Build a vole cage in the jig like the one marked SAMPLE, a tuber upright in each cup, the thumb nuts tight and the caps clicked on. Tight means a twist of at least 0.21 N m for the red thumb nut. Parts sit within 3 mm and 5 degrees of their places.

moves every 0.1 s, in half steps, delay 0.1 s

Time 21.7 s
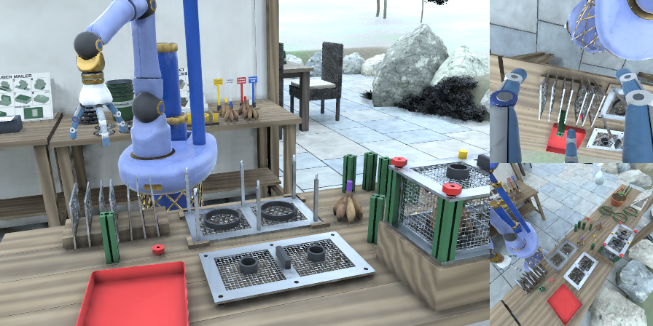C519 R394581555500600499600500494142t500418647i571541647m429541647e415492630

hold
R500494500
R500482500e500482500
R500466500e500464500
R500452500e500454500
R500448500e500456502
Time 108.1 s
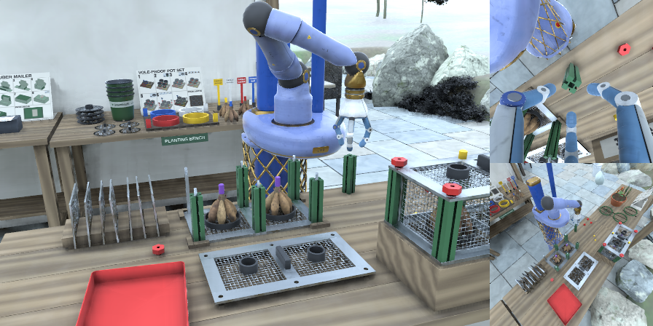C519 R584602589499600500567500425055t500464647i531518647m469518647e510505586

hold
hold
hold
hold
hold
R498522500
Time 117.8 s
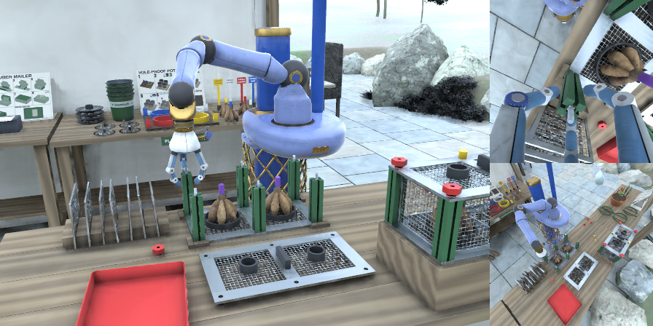C519 R455615551499600498527498404046t500469646i527515646m472516646e463529630

hold
Rt500499500
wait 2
R500474500
R500446500
R500422500
R502412500
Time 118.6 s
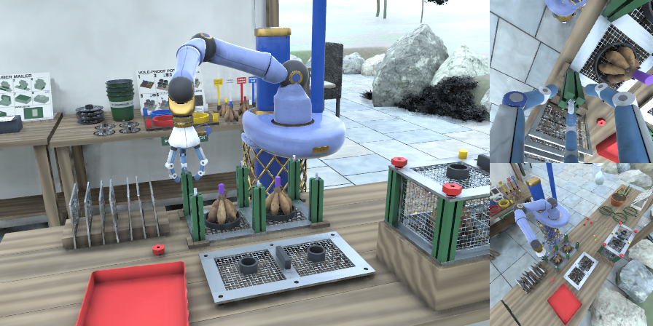C519 R454610551499600498527498404049t500467646i528516647m471516647e464526630

R502420498
R500440498
R500468500
hold
hold
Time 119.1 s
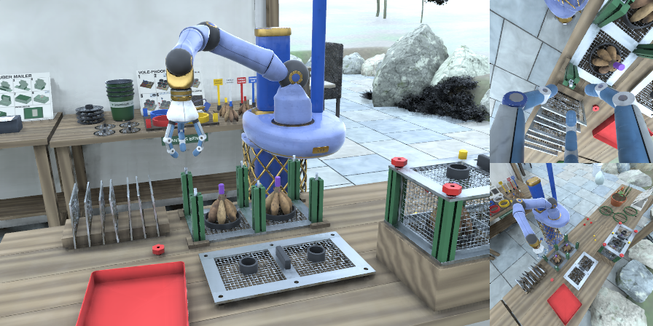C519 R455593551499600498527498404049t500467646i528516647m471516647e467518632

hold
hold
hold
R500500498
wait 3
B500498500
R500500500 B500493500
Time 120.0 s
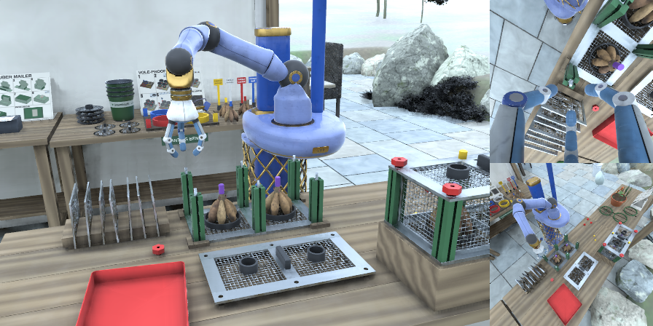C519 R455593551499600498527498404049t500467646i528516647m471516647e467518632

B500486500
B501478500
B501471500
B501465500
B501460500
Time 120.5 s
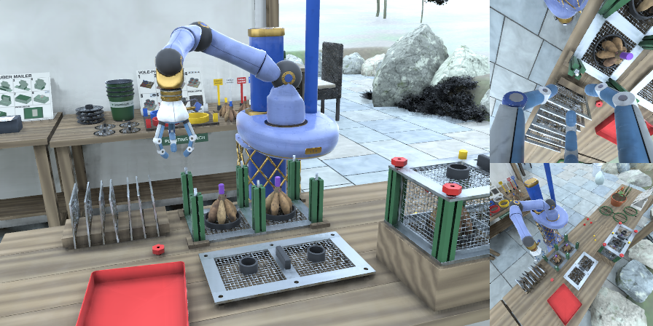C519 R446593548499600498527498404049t500467646i528516647m471516647e459518629

B502454500
B502451500
B502449500
B502449500
B502449500
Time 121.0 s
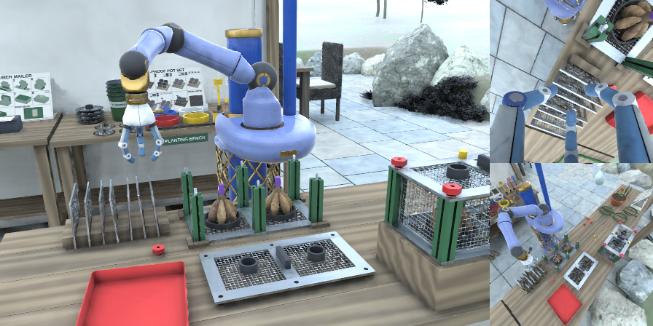C519 R424593541499600498527498404049t500467646i528516647m471516647e436518622

B501452500
B501454500
B501460499
B501464499
B501471500
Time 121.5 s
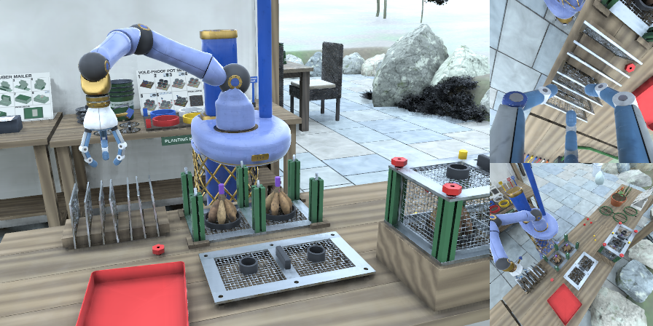C519 R400593534499600498527498404049t500467646i528516647m471516647e413518615

B501478500
B501486500
B500493500
hold
hold
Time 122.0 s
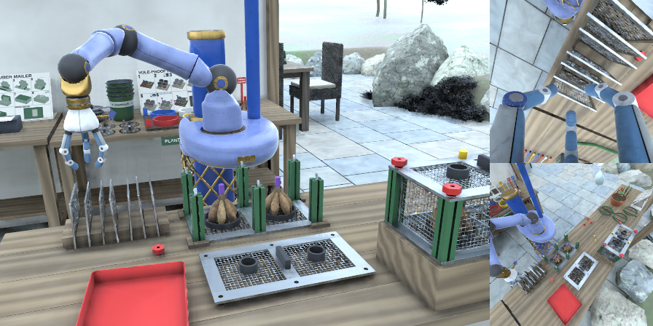C519 R390593530499600498527498404049t500467646i528516647m471516647e403518612

hold
R500500500
hold
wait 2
R500480500
R500460500
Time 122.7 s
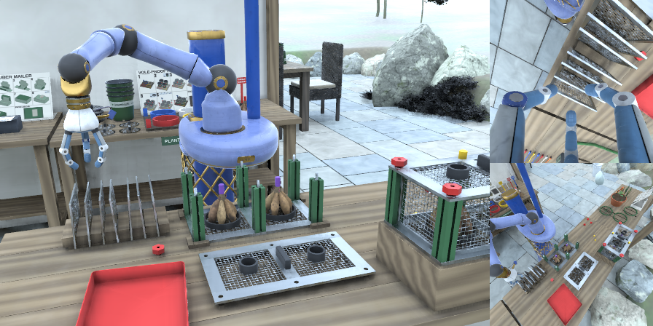C519 R390593531499600498527498404049t500467646i528516647m471516647e403518612

R500442500
R500434500
R500440500
R502456500
R500476500
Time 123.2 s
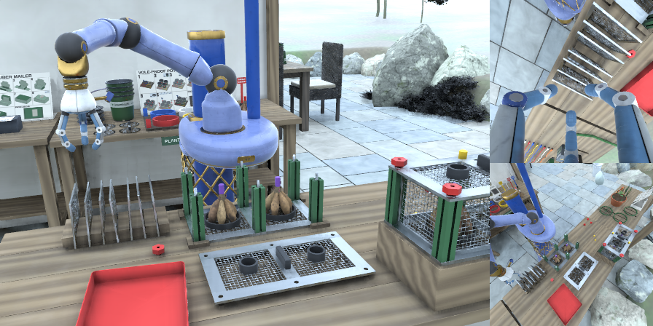C519 R390579531499600498527498404049t500467646i528516647m471516647e406512612

hold
R500500500
hold
R500498500
R500494502
R499482508498504498500
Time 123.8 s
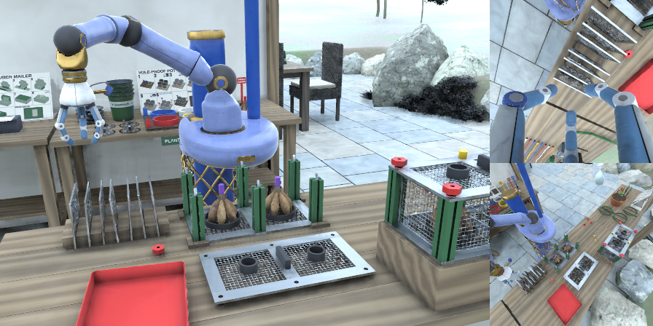C519 R390576531499600498527498404049t500467646i528516647m471516647e407511612

R496464518494508499500
R493444529492510499500
R495424537490514497500
R500408546488516497500e532452559
R507396556486518497500e545442568
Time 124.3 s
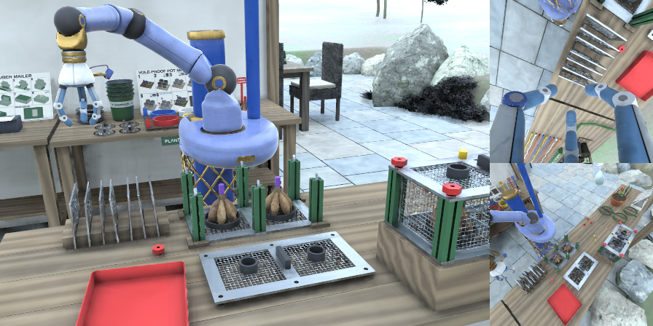C519 R389562537500600491518491402049t500467646i528516647m471516647e409506620

R516388561488520497500e557438569
R528386564488520497500e569434568
R544388560490520499500e582434562
R560396557492520499500e595436551
R575408547496520498500e606438534
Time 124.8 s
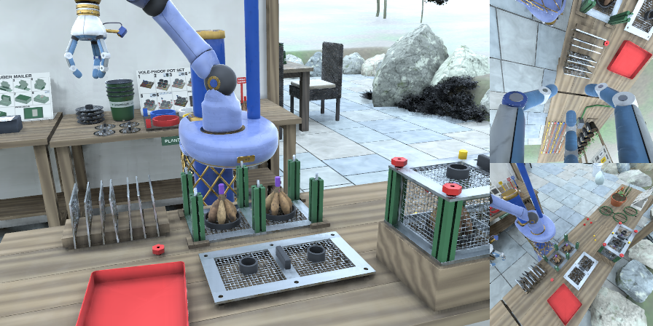C519 R396533553498598480500480402049t500467646i528516647m471516647e425489638

R583426532500520498500e612442515
R588444514504520498500e614446495
R584462494504518500500e610454475
R574482475504514504500e603464460
R562500460507510507500e589474445
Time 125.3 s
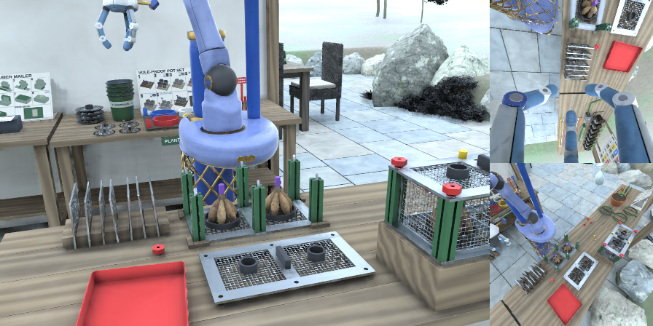C519 R417518557493598480483479404049t500467646i528516647m471516647e454475641

R549516447509508509500e574482435
R536532440509506509500e557488428
R528548439509506505500e541494426
R521560442510506501500
R513572447510504497500
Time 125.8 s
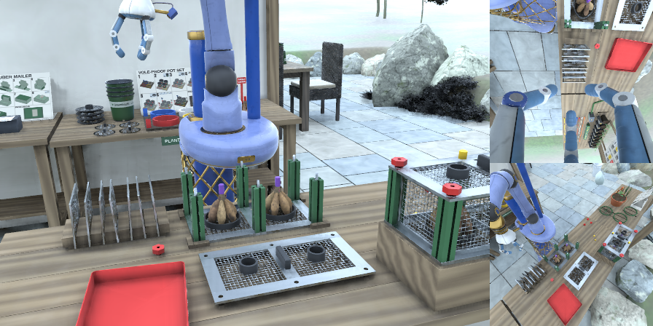C519 R428525543485598489478486404049t500467646i528516647m471516647e472470625

R508576453510504495500e498508434
R504576461507504491500e487510443
R499574470505506489500e477510452
R502566474505504487500e476510460
R500556482503504488500e477510468
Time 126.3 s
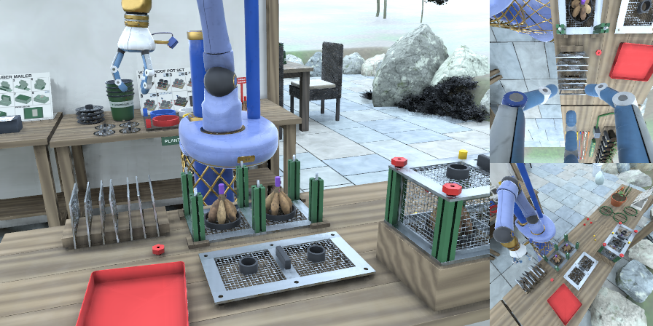C519 R430545533492600498473496404049t500467646i528516647m471516647e471473607

R501548486501504490500e480510476
R501538490501504492500e482508482
R501526494501502494500e485506487
R502514496
R500504500500500498500
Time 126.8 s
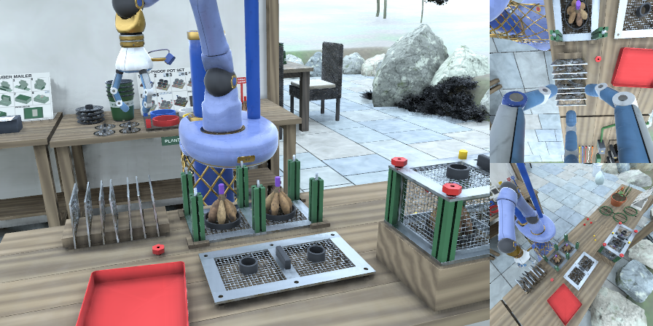C519 R430556530499600500470500405049t500467646i528516647m471516647e466475601

hold
R500500500
hold
R500504500t500502500i497498500m503499500
R502528504498500502500t500508500i492496500m508496500
R503558508498500504500t500511500i489494500m511494500
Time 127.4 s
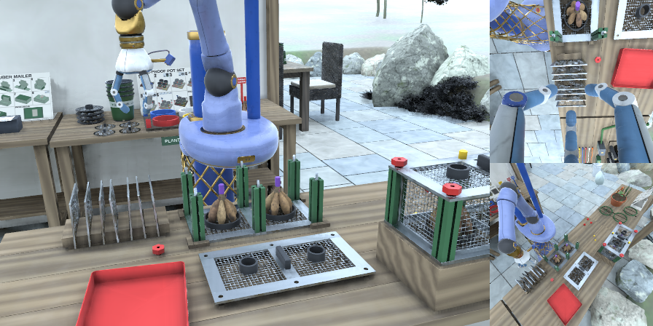C519 R430556530500600500470500405049t500467646i528516647m472516647e465475600

R505584510499500506500t500511500i489494500m511494500
R505600510499500506500i495497500m505497500
R507606509499500506500t500504500i496497499m505497499
R507606509499500506500i496498498
R505590506499500506500t500508497i487493494m512493494
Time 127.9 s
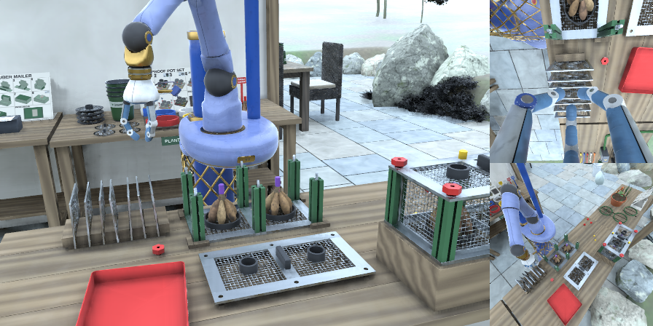C519 R431578532496600500470498405023t500480646i517510647m483510647e465477597

R502566504498500504500t500501500i498499500m501499500
R502534502t500507497i492496496m508495496
R500512502498500502500t500498502i506503503m495503503
hold
Ri506503503
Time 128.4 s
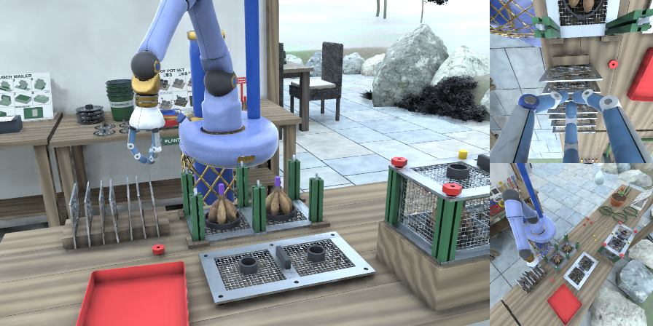C519 R432593533492600499470496405007t500486645i509505644m490505644e463479591

hold
hold
R500530502
R502560504
R502572504
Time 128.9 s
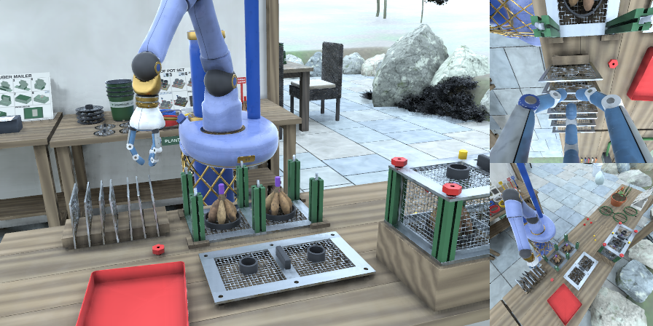C519 R432595533492600498470496405017t500483647i514508646m485508647e463480590

R500564504
R500554504
R500544502
R500526500
hold
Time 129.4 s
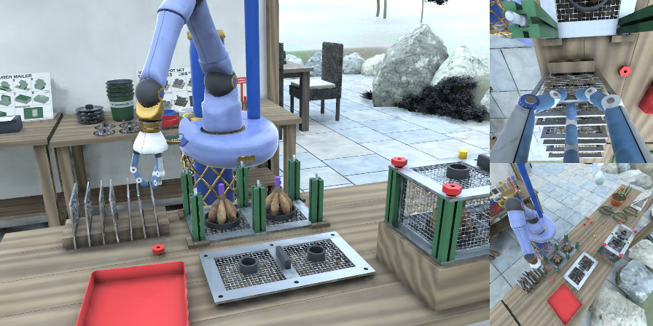C519 R432611534492600499470496405017t500483647i514508646m485508647e459486581

hold
Rt500503500i498499500m502499500
R500500500t500506500i496498500m504498500
hold
Rt500506500i496498500m505497500
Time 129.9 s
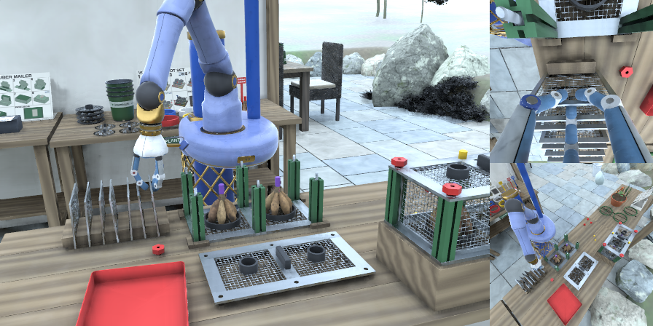C519 R432612534492600498470496405014t500486647i513508647m486508647e459486580

Rt500506500i496498500m505497500
Rt500504500i495497500m501500500
Rt500500499i495497500m500500499
Ri494497500
Rt500505498i497499498m506496497
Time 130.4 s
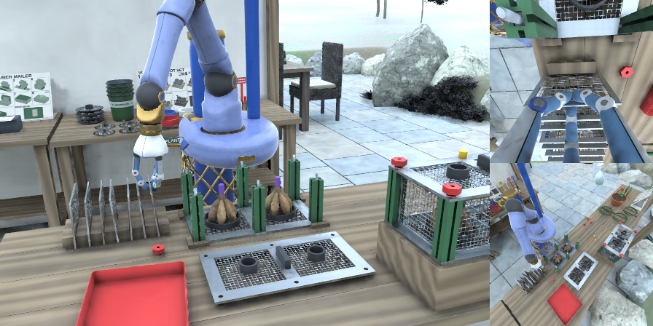C519 R432612534492600498470496405005t500491647i509504647m488507648e459486580

Rt500509496i492496494m512493494
Rt500513494i487494490m516491491
R500494500t500512494i486493490m516490491
R500472500i487493492
R502448500500498500500i487493492
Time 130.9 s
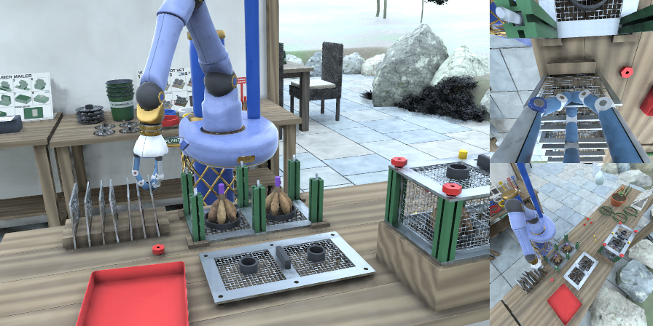C519 R432612534492600498470496405001t500494646i507503646m490507647e459486580

R504430502500490498500
R512422503500476498500
R532414503502454498500
R557412503502432498500
R578422501502422498500
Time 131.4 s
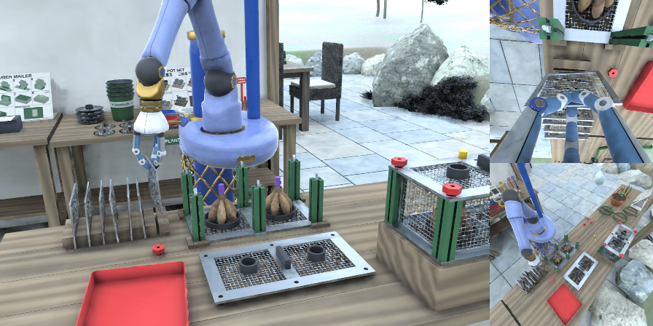C519 R435594534493600497487496401001t500494646i507503646m490507647e463478593

R592434497502418496500
R602446494502418496500
R608456494500418498500
R612466493500418498500
R612472491498418498500
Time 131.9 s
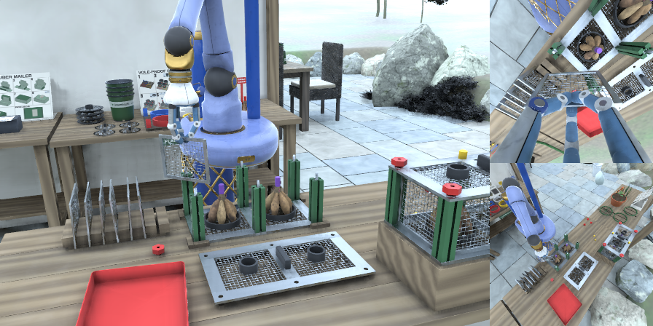C519 R459578533498600494557496418001t500494646i507503646m490507647e472473606

R613476489498418498500
R614480491498424500500
R614484491498452500500
R615484489m514489491
R615486489
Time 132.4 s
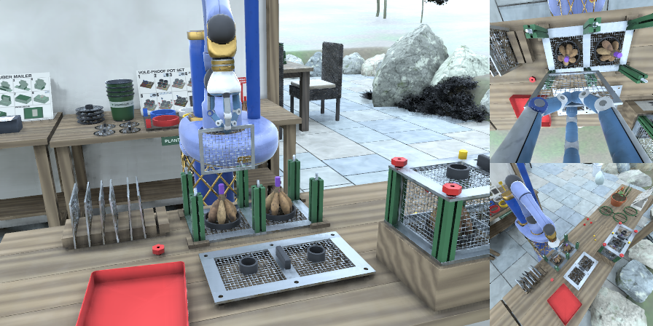C519 R489572531501600492595496469001t500494646i507503646m490507647e477472608

R613488489
R614494491
R611500489
R590512491
R562520494e511514465
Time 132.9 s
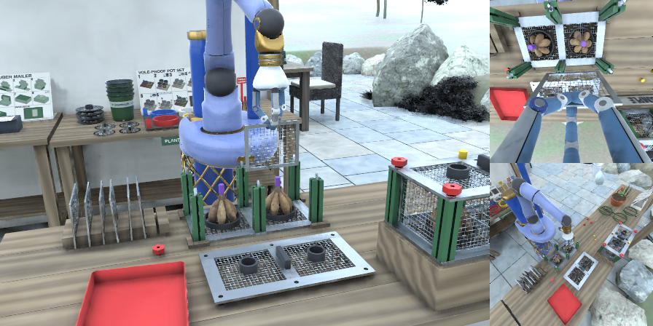C519 R519570529501600492595496469001t500494646i506503646m490507647e482475599

R532516497
hold
hold
hold
hold
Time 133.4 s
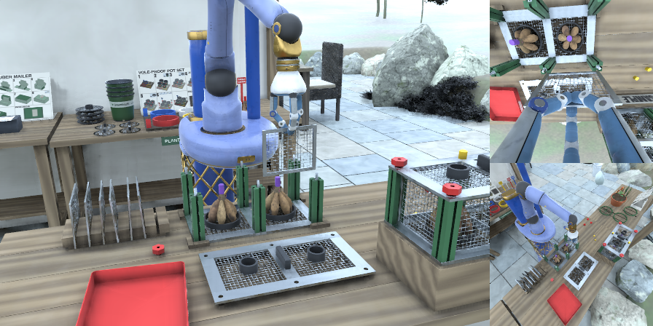C519 R528573528502600492595495469001t500494646i506503646m490506647e484477594

hold
hold
hold
R498498500
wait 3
R499506506496500502500
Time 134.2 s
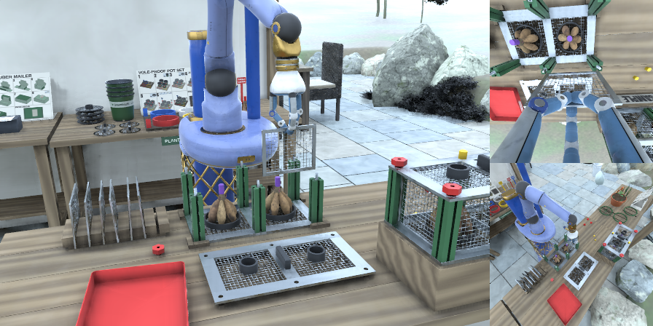C519 R527572528502600492595495469001t500494646i506503646m490506647e484477594

R497514510494502503500
R497518508496502502500
R498520502
R498522498
R500520500
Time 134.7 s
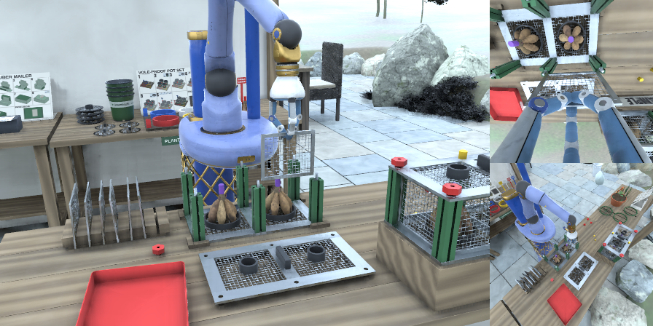C519 R527577529501599489595496469001t500494646i506503646m490506647e484477595

R500512500
R500504500
hold
hold
hold
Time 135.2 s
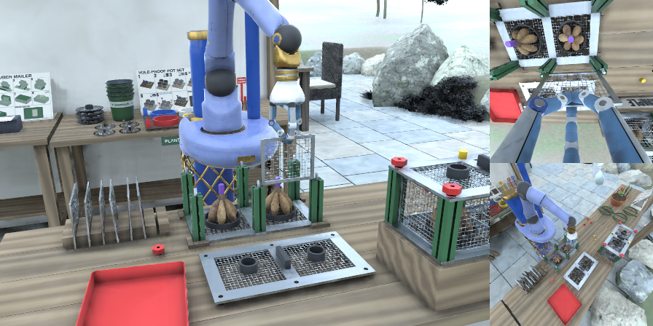C519 R527579529501599489595496469001t500494646i506503646m490506647e484477593

R500506500
R498512500
R498514500
R500512500
hold
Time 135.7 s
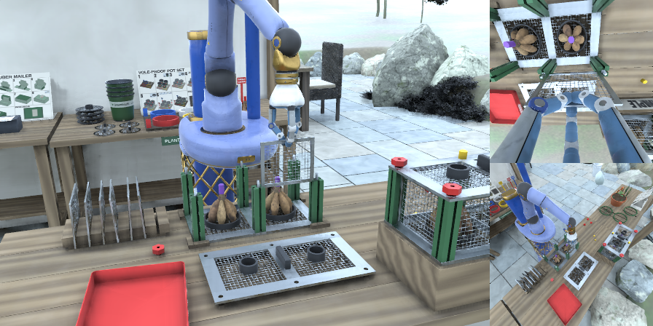C519 R527582529501599489595496469001t500494646i506503646m489506647e485478592

hold
hold
R500522502
R500548500
R500566498500498500500
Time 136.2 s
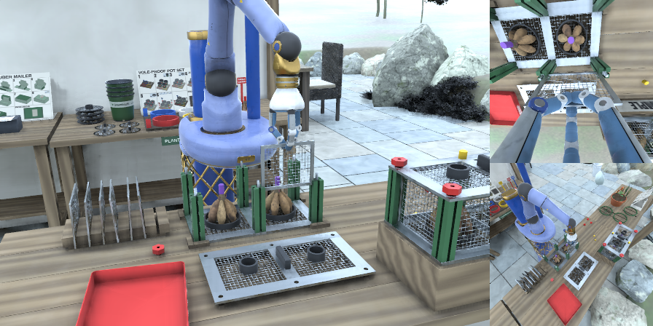C519 R527585529501599489595496469001t500494646i506503646m489506647e485478591

R500574500
R500578500
R500576500
R500564500
R500550500
